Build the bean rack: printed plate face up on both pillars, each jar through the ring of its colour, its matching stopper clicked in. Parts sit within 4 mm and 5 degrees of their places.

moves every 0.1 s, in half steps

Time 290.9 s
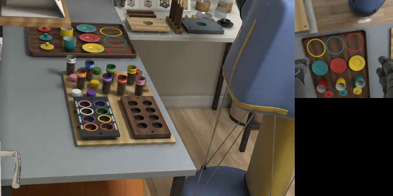C529 R492671789500600500505500400152t500408677i515590678m485590678e570569865

R502498497
B500505500
B500517500
B500532500
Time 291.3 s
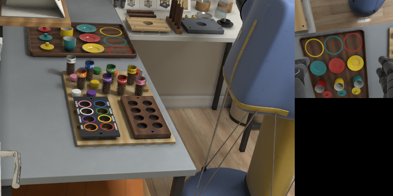C529 R493672787500600499505499400152t500408677i515590678m485590678e570569862

R503494490 B500545500
R503494492 B500554501
B500556501
B500553501
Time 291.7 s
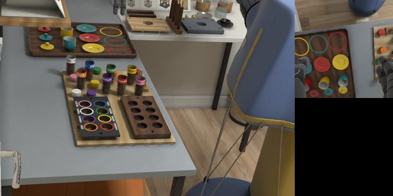C529 R494671764500600500506500400152t500408677i515590678m485590678e571568840

B500543500
B500530500
hold
hold
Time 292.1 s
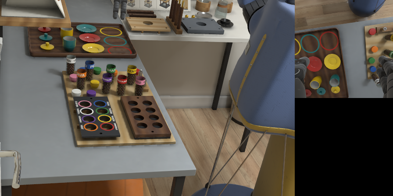C529 R494671752500600500506500400152t500408677i515590678m485590678e572569829

hold
hold
hold
hold
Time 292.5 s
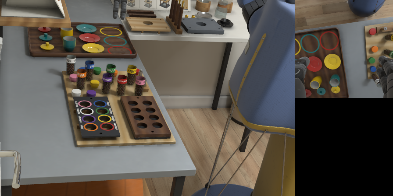C529 R494671752500600499506499400152t500408677i515590678m485590678e572569828

hold
hold
R506498492500496500500t500504500i500496500m500496500
R513498482500492500500t500512500i500488500m500488500
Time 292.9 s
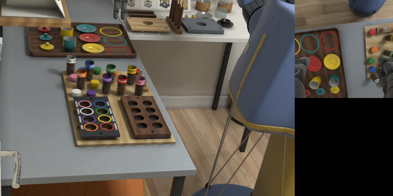C529 R495671751500600499508499400152t500411677i515588679m485588679e572569828

R518500471500486500500
R522504466499480502500t500510499i500490499m500490499
R525508461499476502500t500508499i500490499m500490499
R529512459498476499500t500507500i500489500m500489500
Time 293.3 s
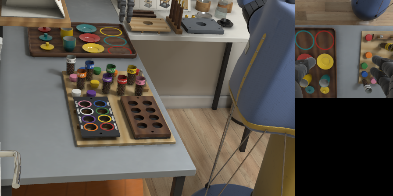C529 R499673745500600499520499402129t500423677i515574678m485574678e571568827

R529514457498476499500t500506500i500488500m500488500e490500490
R527518458498476499500t500506500i500487500m500487500e491500491
R526518460497476500500t500507500i500488500m500488500e489504495
R528520461497476500500t500508500i500488500m500488500e486508495
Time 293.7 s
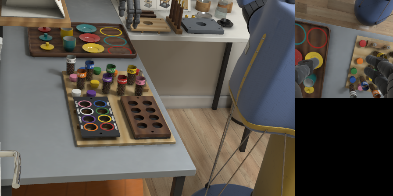C529 R504677736500600498539498408103t500432677i515558678m485558678e568567824

R526520460498478499500t500508500i500488500m500488500e483508493
R527522458497476498500t500509500i500488500m500488500e481508489
R526522460497476498500t500509500i500488500m500488500
R527524463498476499500t500510500i500488500m500488500
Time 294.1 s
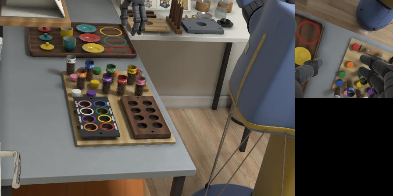C529 R510682728502600497554497416079t500443677i515544678m485544678e565568820

R527526463498476499500t500510500i500488500m500488500
R525526461497476498500t500511500i500488500m500488500
R525526461498476499500t500512500i500488500m500488500
R523526465498478499500t500512500i500488500m500488500e480506483
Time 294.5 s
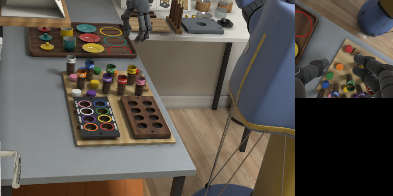C529 R514688720503600497568496427051t500456677i515530678m485530678e560569816

R524528463498478499500t500512500i500489500m500489500e480506483
R524530466498476499500t500512500i500495500m500495500e477510484
R523532465498476499500t500512500i500496500m500496500e473512483
R522532466497476498500t500512500e473512483
